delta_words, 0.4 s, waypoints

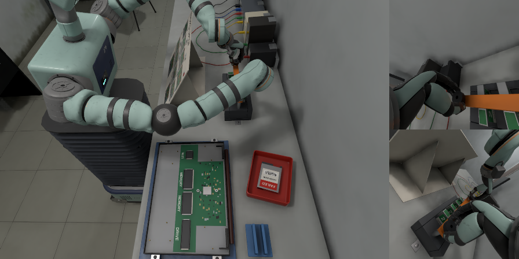R 111 628 595, 0 100 1, -14 -1 99, 20, tips 12 22 104, 20 55 105, 5 55 105. L 118 625 791, 0 100 0, -79 0 -61, 21, tips 13 -21 104, 20 -54 106, 6 -55 105. Base. Camera 743, -8 81 58, 100 9 0

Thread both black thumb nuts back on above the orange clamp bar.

R down 1 cw 34 close 15t502511497i499493498m500497499 L down 2 cw 34 close 15t501489497i499507498m500504498 B500500500
